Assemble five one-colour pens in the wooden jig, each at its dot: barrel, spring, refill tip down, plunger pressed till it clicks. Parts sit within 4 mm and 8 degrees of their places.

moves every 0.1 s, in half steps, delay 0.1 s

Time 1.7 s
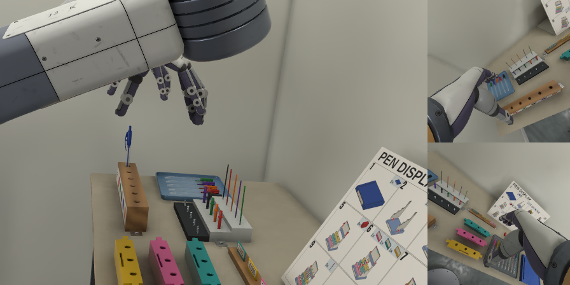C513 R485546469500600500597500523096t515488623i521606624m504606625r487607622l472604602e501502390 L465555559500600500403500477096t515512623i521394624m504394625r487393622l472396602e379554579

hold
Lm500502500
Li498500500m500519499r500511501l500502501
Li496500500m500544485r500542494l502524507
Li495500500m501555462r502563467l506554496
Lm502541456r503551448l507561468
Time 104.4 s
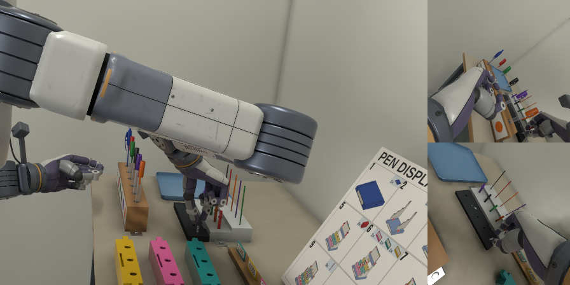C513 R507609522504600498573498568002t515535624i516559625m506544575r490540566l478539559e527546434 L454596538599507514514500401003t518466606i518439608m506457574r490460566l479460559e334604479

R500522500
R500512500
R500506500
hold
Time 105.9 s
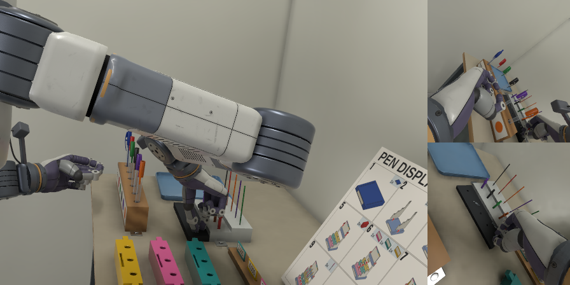C513 R507613522505600498573498568000t515539624i516557625m506544573r490540565l479539559e527547434 L454596539599507514514500401003t518466606i518439608m506457574r490460566l479460559e334604479

Rm500500498r500500498l500500498
Rt500501500i500498500m500500498
Rr500501498
Rt500502500
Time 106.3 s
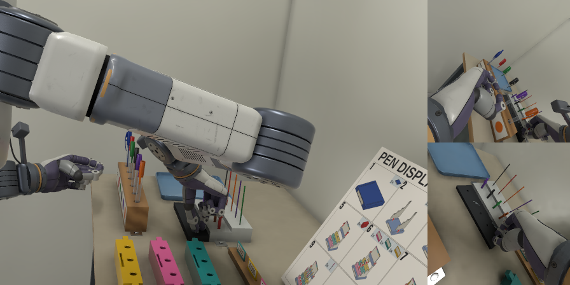C513 R507613522505600498573498568000t515539624i516557625m507544571r490540564l478539557e527547434 L454596539599507514514500401003t518466606i518439608m506457574r490460566l479460559e334604479

R500498500t500503499
R500488500
R500474500t500502500r500500501
R496456501t500501500
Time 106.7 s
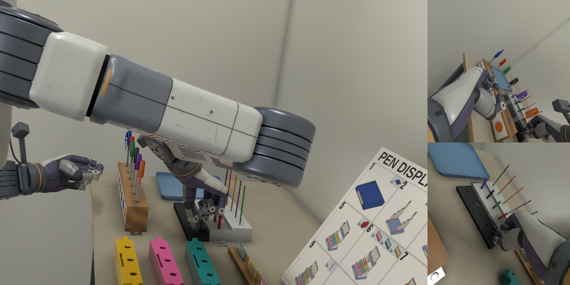C513 R507612522505600498573498568000t515540624i516557626m507544571r490541562l478539557e527547434 L454596539599507514514500401003t518466606i518439608m506457574r490460566l479460559e334604479

R488440502m500500501l501500501
R479420505t500501500e504462515
R470406507500502500500r500499501e502454525
R456404509500508500500m500500501e495456542
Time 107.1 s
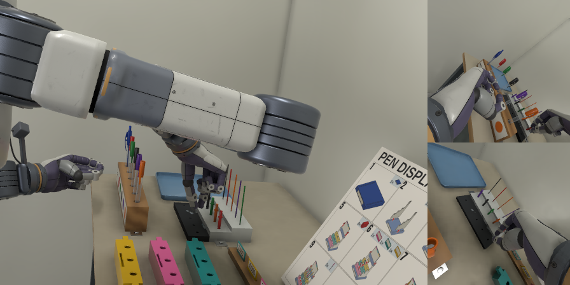C513 R505601522505600498573498568000t515540624i516557626m507544572r490541563l479539558e528542435 L454596538599507514514500401003t518466606i518439608m506457574r490460566l479460559e334604479

R441414511500516500500t500501500i500499500
R425424514500524500500
R415438514498528500500e467476592
R411454514498526500500e458464596
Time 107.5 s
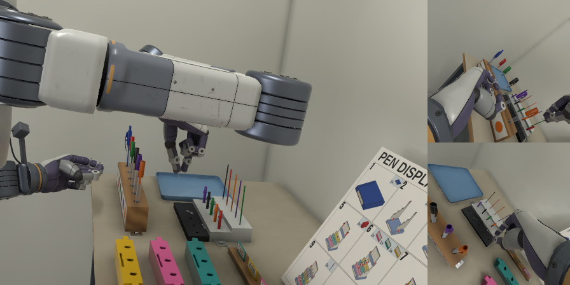C513 R492582525504600498581498559000t515540625i516557626m507544572r490540564l479539558e526535446 L454596538599507514514500401003t518466606i518439608m506457574r490460566l479460559e334604479

R417468513498524500500r500500501l500500501e455444590
R434486509e463448567
R456500507500506500500m500500501e473462540
R479506505e484480522
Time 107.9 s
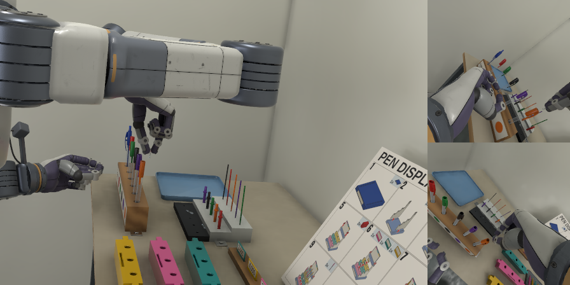C513 R477577527504600496588498548000t515540625i516557626m507544572r490540565l479539559e518526463 L454596539599507514514500401003t518466606i518439608m506457574r490460566l479460559e334604479

hold
hold
hold
hold
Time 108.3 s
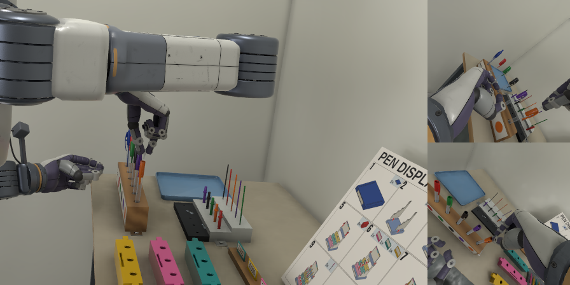C513 R475577527504600496588498547000t515540625i516557626m507544573r490540565l479539559e516524465 L454596539599507514514500401003t518466606i518439608m506457574r490460566l479460559e334603479

R500502500e498494502
R500506498e500484498
R500512498e498484500 Le499506504
R500516498e498490502
R500512500
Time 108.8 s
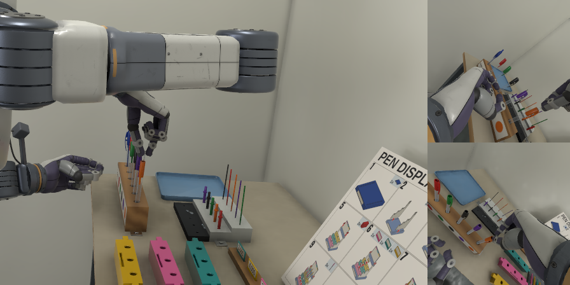C513 R475579527504600497588498547000t515540625i516557626m507544573r490540565l479539559e516522465 L454597538599507514514500401003t518466606i518439608m506457574r490460566l479460559e334605479

hold
hold
hold
hold
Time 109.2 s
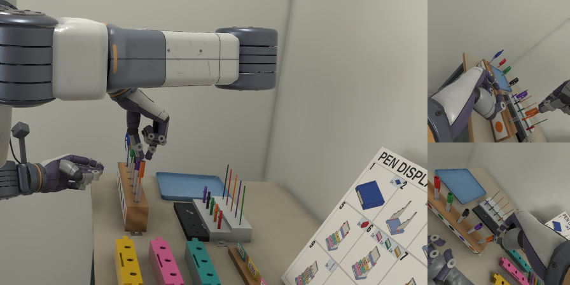C513 R475580527504600497588498547000t515540625i516557626m507544573r490540565l479539559e516521466 L454597539599507514514500401003t518466606i518439608m506457574r490460566l479460559e334604479

Rt500500499i500499500
Rt500499500i500501500
Rt500496500i500503500
Rt500495500i499506499
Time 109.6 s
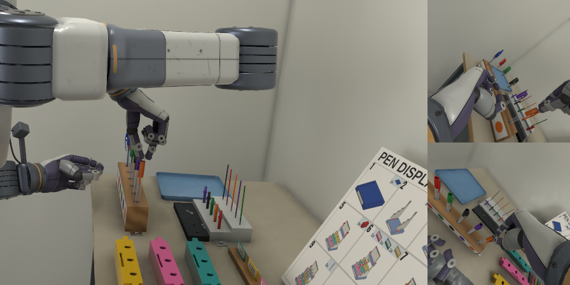C513 R475580527504600497588498547000t515539624i516557626m507544573r490540565l479539559e516521466 L454596539599507514514500401003t518466606i518439608m506457574r490460566l479460559e334604479

Rt500492500
Rt500494500m500500501r500500501
hold
Rt500499500l500500501
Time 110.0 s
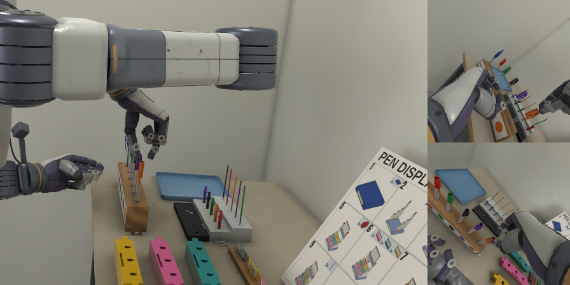C513 R475580527504600497588498547006t515532625i515562625m507544574r490540565l479539559e516521466 L454596539599507514514500401003t518466606i518439608m506457574r490460566l479460559e334604479

hold
hold
hold
hold
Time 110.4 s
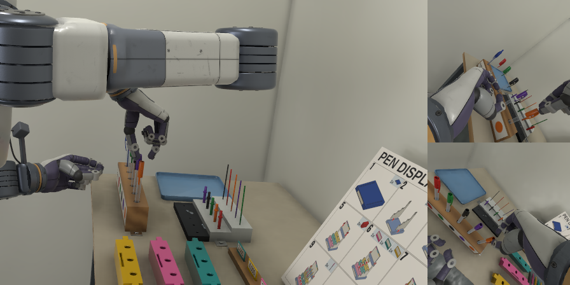C513 R475580527504600497588498547008t515531625i515563625m507544574r490540566l479539560e516521466 L454596539599507514514500401003t518466606i518439608m506457574r490460566l479460559e334604479

hold
hold
hold
hold
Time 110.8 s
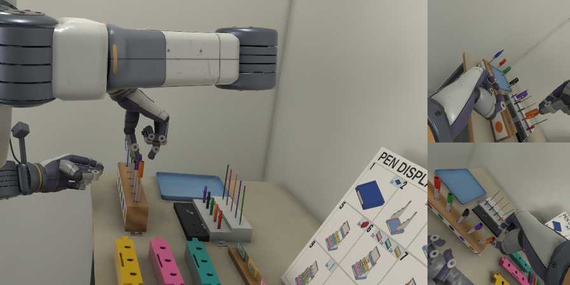C513 R475580527504600497588498547008t515531625i515563625m507544574r490540566l479539560e516521466 L454596539599507514514500401003t518466606i518439608m506457574r490460566l479460559e334604479

hold
hold
hold
hold
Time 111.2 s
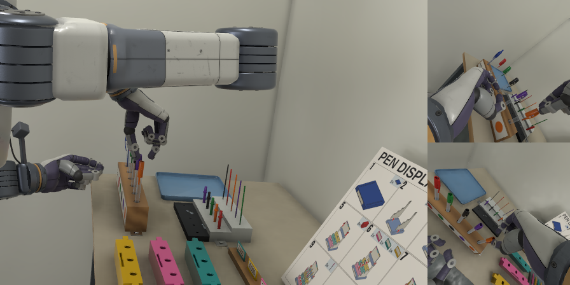C513 R475580527504600497588498547008t515531625i515563625m507544574r490540566l479539560e516521466 L454596539599507514514500401003t518466606i518439608m506457574r490460566l479460559e334604479

R500486500e498474500
R500472500e494454501
R500464500e496456497
R500468500e499472496
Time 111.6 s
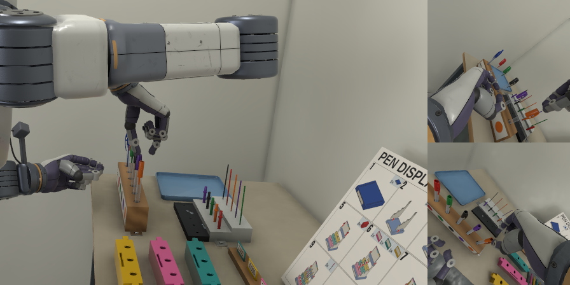C513 R475577527504600497588498547008t515531625i515563625m507544574r490540566l479539560e515517466 L454596539599507514514500401003t518466606i518439608m506457574r490460566l479460559e334604479

R500480500
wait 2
R500500500
hold
Rt500499500i500502501
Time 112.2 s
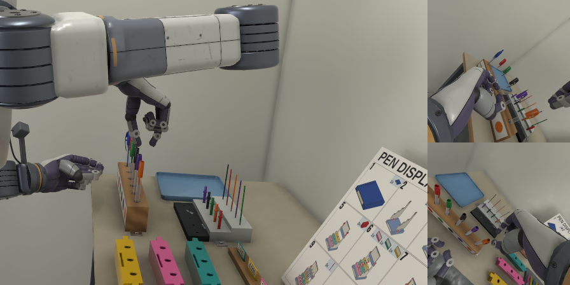C513 R475573527504600497588498547008t515531625i515563625m507544574r490540566l479539560e515513465 L454596539599507514514500401003t518466606i518439608m506457574r490460566l479460559e334604479

Rt500490502i499513503
Rt500475502i499527502
Rt500464499i499534498
Rt500467497i501529496
Ri501517496
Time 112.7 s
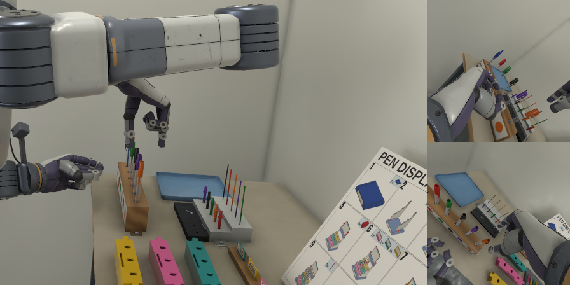C513 R475573527504600497588498547043t515508627i514588627m507544574r490540566l479539560e515513465 L454596539599507514514500401003t518466606i518439608m506457574r490460566l479460559e334604479

hold
hold
hold
R512502504500494500500t500506501i500497500 L496498513500506502500
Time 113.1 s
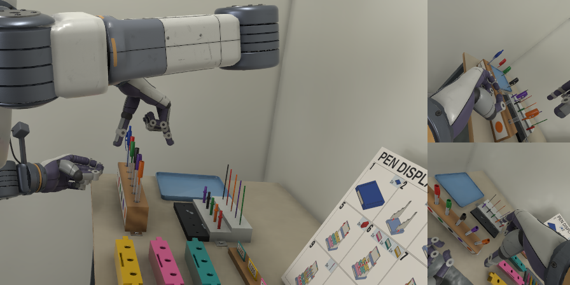C513 R475573527504600497588498547070t515488623i515602625m507544574r490540566l479539560e515513465 L454596539599507514514500401003t518466606i518439608m506457574r490460566l479460559e334604479

R523502508502488500500t500516501i500489500 L491496527499512506500
R533502511502484502500t500515500 L488494538501516508500
R535504512502482502500t500512495i500494498 L485494540501518508500
R535504512502482502500t500510489i500492488 L485492542501518506500
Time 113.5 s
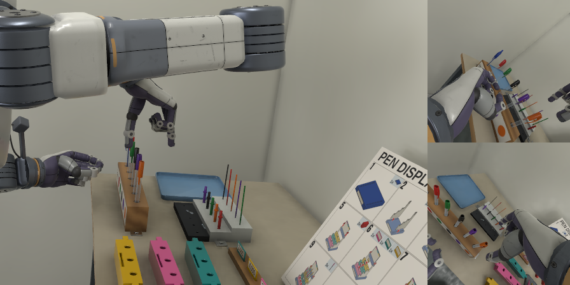C513 R479573528504600498585498553051t515501624i515591626m507544574r490540566l479539560e517513461 L453596543599510508508500400003t518466606i518439608m506457574r490460566l479460559e330603490

R535504512502482500500t501511484i501488482 L485492542499518506500
R535502512502482500500t501510487i501490485 L487496540499518506500
R535502512502482502500t501512492i501491492 L485496540501520508500
R535504512502482502500t501510497i501490498 L485494542501520508500e465440600
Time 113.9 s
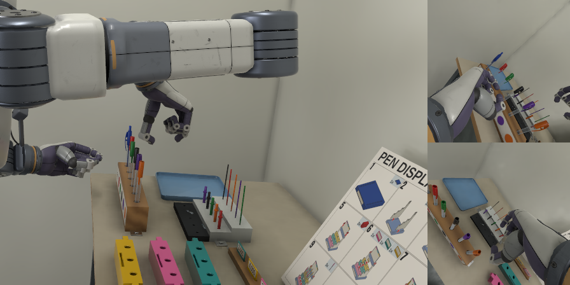C513 R486574531503600499577498563031t516515609i516578609m507544574r490540566l479539560e522514455 L450595550599514495495500400003t518466606i518439608m506457574r490460566l479460559e322597510

R535504512502482502500t501512499i501488500 L485492542501518508500e469436592
R535504512502482502500t501508500i501488500 L487492542501518506500e477438579
R535502512502482502500i501495500 L487494540501518506500e481442568
R535504510502482502500i501495500 L487494542503518507500e482444558
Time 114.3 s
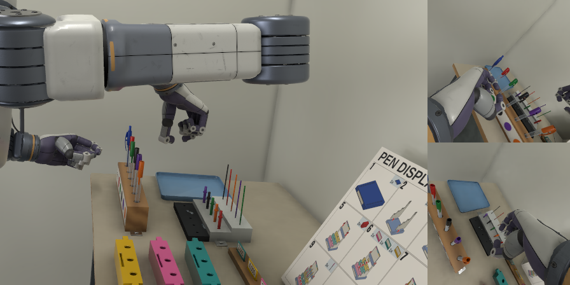C513 R493575533502600500569499573011t517528606i517565608m507544574r490540566l479539560e525516449 L447594558596519482482500402003t518466606i518439608m506457574r490460566l479460559e315585528

R535504510502482502500t500503500i500499500 L487494540503518507500e487440557
R535504512502482502500t499495499i500497499m500500499r500500499l500500499 L487492542503520507500e489436557
R535502512502482500500t500500499i500499500m499500500r499500500l500499500 L487494540501520506500
R535502512502482502500i500499500l500500499 L485494540503518507500
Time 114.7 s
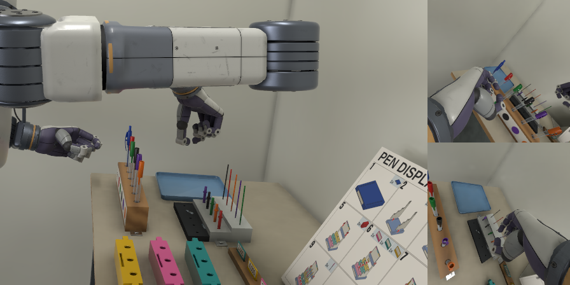C513 R499576536500600501559499581007t517531606i518561608m507544574r490540566l479539560e527517443 L444593566592524470469500405003t518466606i518439608m506457574r490460566l479460559e313573540

R535502512502482502500i500499500m500500499r500500499e505498483 L485494540503518507500
R535504512502482502500t500503500m500500501r501500500l501500500e505500485 L487494540503518507500
R537504512502482502500t500501500i500498499m501500500 L487492542503520507500
R538508514500482502500m500500499r500500499l500500499 L487494542503520507500
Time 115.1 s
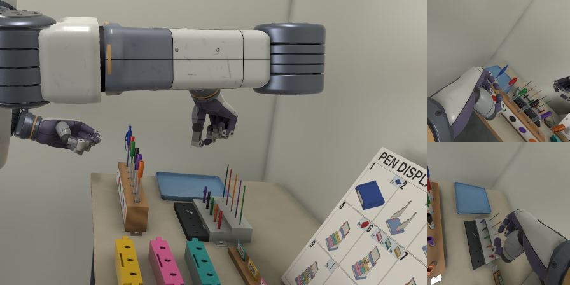C513 R505576538499600501550500587006t517531606i518560608m506544573r490540565l478539559e528517439 L441592573587528460458500409003t518466606i518439608m506457574r490460566l479460559e312561549

R540510515500482502500i500499500m500500501r499500500l500500501 L487494542503518507500
R542514515502484502500t500501500m500500499r499500499l500500499 L490494537503516507500
R544518515502486502500m500500498r500501499 L489494529503512505500
R544526515500490500500m499500500r500500501l501500500 L493498517502508502500
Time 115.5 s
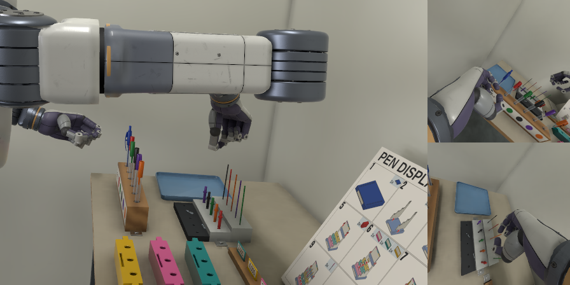C513 R514578541497600501537500593004t517532606i518559607m506543574r490540565l479539559e529520438 L438590581579533449446500416003t518466606i518439608m506457574r490460566l479460559e315551556

R538530514500494500500t500501500i500501500m500500502l500500501
R533536511m500500502
R529534509 L500500500
R519534505
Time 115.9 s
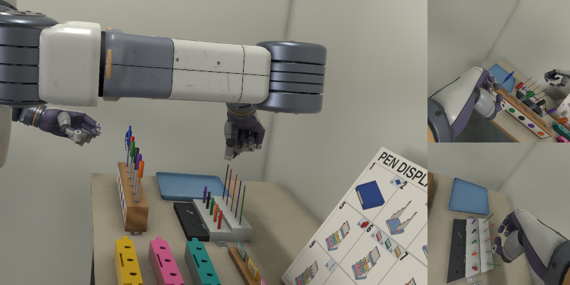C513 R521583544497600501532500595003t517533606i518559607m506543574r490540566l479539559e529524439 L437590584577534446443500418003t518466606i518439608m506457574r490460566l479460559e316550557

R510528504e499506508
R502518502e499500504
Re500498502
R500500500
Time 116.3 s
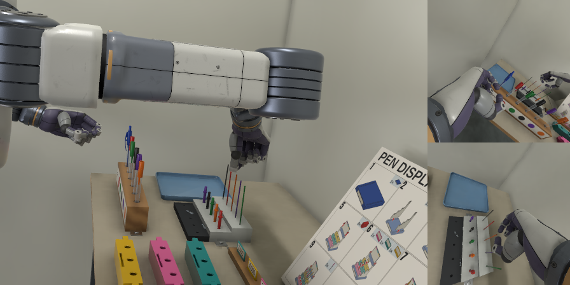C513 R525589545497600501532500595003t517534606i518560607m506543574r490540566l478539560e528526440 L437590583577534446443500418003t518466606i518439608m506457574r490460566l479460559e315550557

hold
hold
R503508505498500502500
R505514509
R505518509498500502500
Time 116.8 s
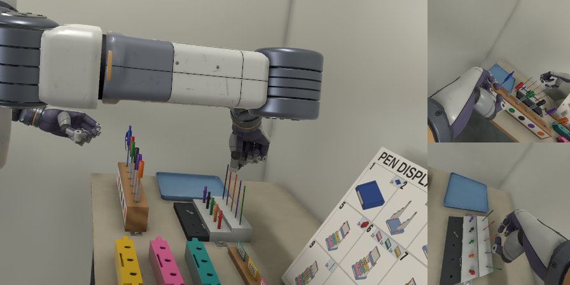C513 R525590545496600501532500595003t517534606i518560607m506543574r490540566l478539560e528526440 L437590583577534446443500418003t518466606i518439608m506457574r490460566l479460559e315550557

R503516505498500502500
hold
hold
hold
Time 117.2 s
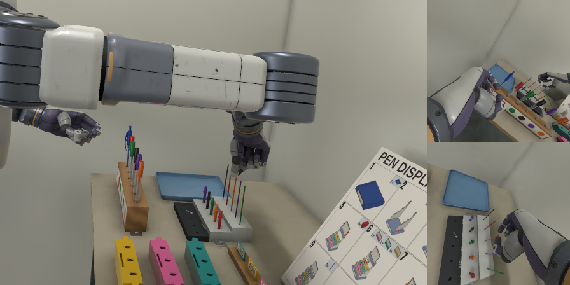C513 R526593546495600499532502595003t517534606i518560607m506543574r490540566l478539560e528528442 L437590584577534446443500418003t518466606i518439608m506457574r490460566l479460559e315550557

hold
R500500500
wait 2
R502500500
hold
R500500500
R496500501
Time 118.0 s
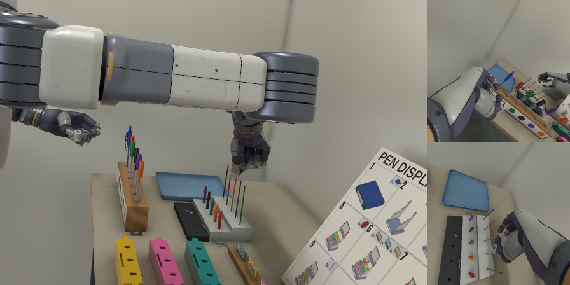C513 R526593546495600499532502595003t517534606i518560607m506543574r490540566l478539560e528528442 L437590583577534446443500418003t518466606i518439608m506457574r490460566l479460559e315550557

hold
hold
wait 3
Rt500504500i500496500
hold
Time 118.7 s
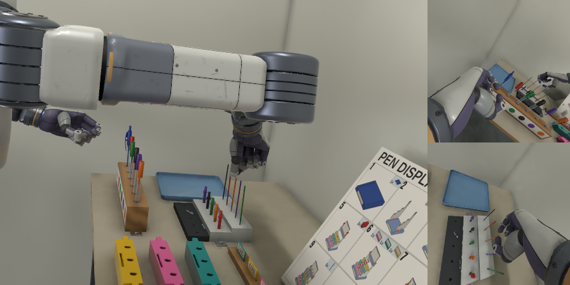C513 R525593546495600499532502595003t517534606i518560607m506543574r490540566l478539560e528528442 L437590583577534446443500418003t518466606i518439608m506457574r490460566l479460559e315550557

Ri500495500
Rt500502500i500495500
Ri501495500
Rt500497500i500499500
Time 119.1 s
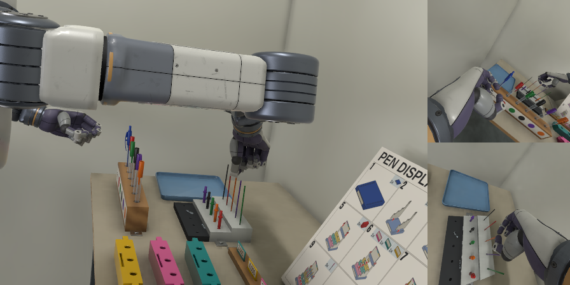C513 R525593546495600499532502595000t517538606i519556608m506543574r490540566l478539560e528528442 L437590583577534446443500418003t518466606i518439608m506457574r490460566l479460559e315550557

Rt500501499i500497498m500500499r500500499l500500499
Rt501504498i501495497m500500497r500500497l501500497
Rt501506498
Rm500500497r500500497l501501497
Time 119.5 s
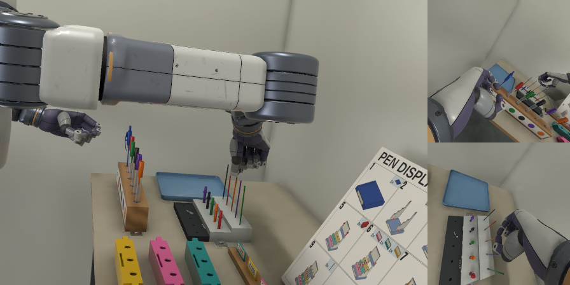C513 R525593546495600499532502595000t518538605i519551607m506543573r490540565l478539558e528528442 L437590583577534446443500418003t518466606i518439608m506457574r490460566l479460559e315550557

Ri500497499m500500497r500500497l501501497
Rm500500497
Rt500502500i500499500m500500497r500500497l500500498
Ri500498499m500500497r500501498l500501498
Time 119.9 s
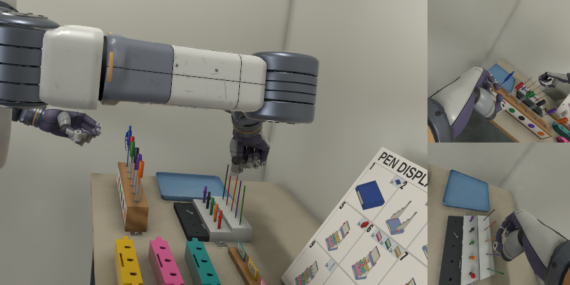C513 R525593546495600499532502595000t518539605i519550607m507543569r490540561l479540555e528528442 L437590583577534446443500418003t518466606i518439608m506457574r490460566l479460559e315550557

hold
Rt500503499m500501498
Rm500501499r500501499
hold
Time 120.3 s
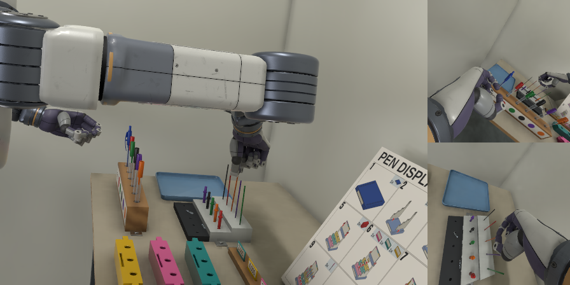C513 R525593546495600499532502595000t518539606i519551607m507544566r490541559l479541553e528528442 L437590583577534446443500418003t518466606i518439608m506457574r490460566l479460559e315550557

Ri501497499
Rt501503498r499501499
hold
Rt501504498i500497498m500500499
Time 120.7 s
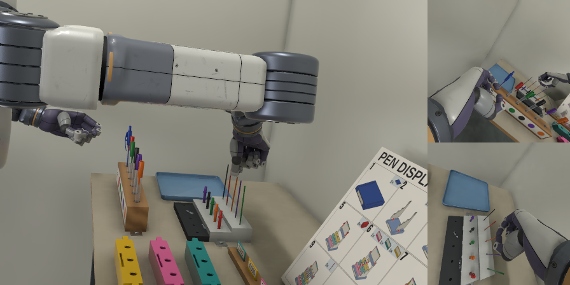C513 R525593546495600499532502595000t517539606i520550607m507544565r490541558l479541553e528528442 L437590583577534446443500418003t518466606i518439608m506457574r490460566l479460559e315550557

Rt500502499i499498499m499500500
Ri500499499m500500501r500500501l500500501
Rt500499500i500503500m500499504r500499503
Rt500496500i499508500r500499507l501498506
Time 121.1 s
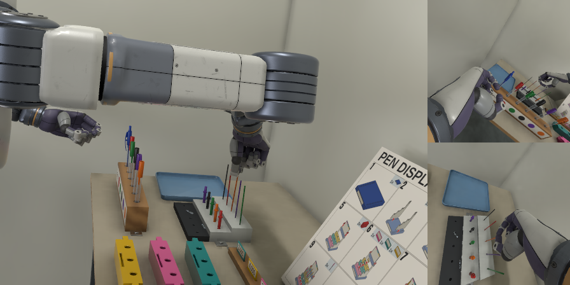C513 R525593546495600499532502595000t517539606i519550607m506544565r490542558l479541553e528528442 L437590583577534446443500418003t518466606i518439608m506457574r490460566l479460559e315550557

Rt500495500i499508500m500498505l501498505
Rm500498504r500499505
Rm500499503r500500502l500500502
Rm500500502r500500501
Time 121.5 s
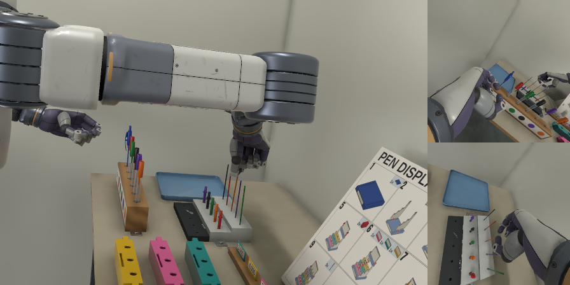C513 R525593546495600499532502595001t517535606i519559607m506542571r490540565l479539558e528528442 L437590583577534446443500418003t518466606i518439608m506457574r490460566l479460559e315550557

hold
Rm500501501
Rm500501501
hold
Rm500501501
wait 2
R504500499
R507500497
hold
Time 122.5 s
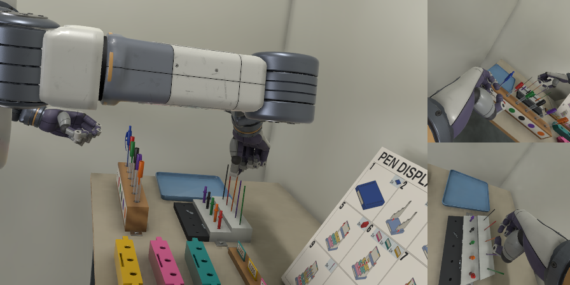C513 R525593546495600499532502595002t517534606i518559608m507543574r490540566l479539559e528528442 L437590584577534446443500418003t518466606i518439608m506457574r490460566l479460559e315550557

hold
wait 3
R502500500
hold
R500500500
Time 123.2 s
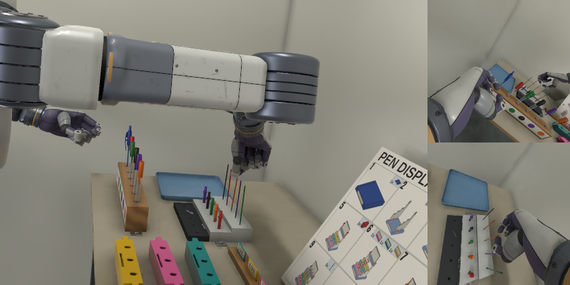C513 R526593546495600499532502595002t517534606i518559608m507543574r490540566l479539559e528528442 L437590583577534446443500418003t518466606i518439608m506457574r490460566l479460559e315550557

hold
R498500500
hold
hold
hold
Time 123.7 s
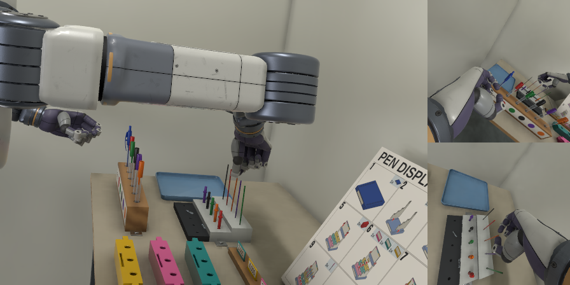C513 R526593546495600499532502595002t517534606i518559608m507543574r490540566l479539559e528528442 L437590583577534446443500418003t518466606i518439608m506457574r490460566l479460559e315550557

hold
Rt500505500i500495500
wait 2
Ri500495500
hold
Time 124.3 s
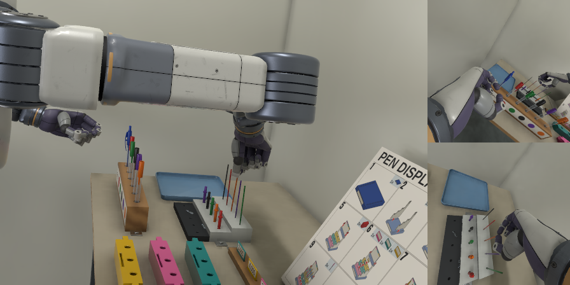C513 R526593546495600499532502595000t517539606i519555608m507543574r490540566l479539559e528528442 L437590583577534446443500418003t518466606i518439608m506457574r490460566l479460559e315550557

Rt500497500i500499500
Rt500501499i500497498m500500499r500500499l500500499
Rt501505498i501495497m500500497r500500497l500500497
Rl501500497
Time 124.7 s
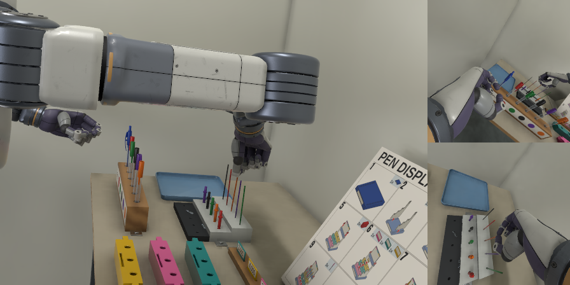C513 R526593546495600499532502595000t517538606i519552607m507543573r490540566l478539559e528528442 L437590583577534446443500418003t518466606i518439608m506457574r490460566l479460559e315550557

Rt501505498m500500497r500500497
Ri501495497m500500497r500500497l501501498
Rt501505497m500500497l501501498
Rm500500497r500500497l500500498
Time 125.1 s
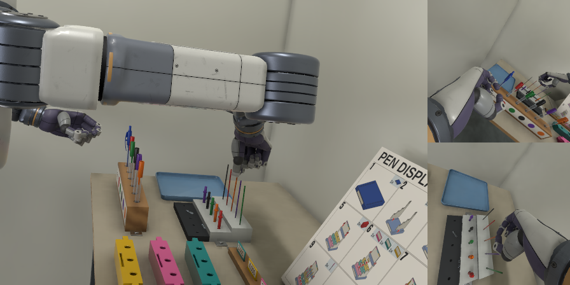C513 R526593546495600499532502595000t518539606i519552608m507544569r490540562l479540556e528528442 L437590583577534446443500418003t518466606i518439608m506457574r490460566l479460559e315550557

Rm500500497r500500497l500500498
R500500500
R500496502m500500497r500501497l500501498
R500492502
R500488502
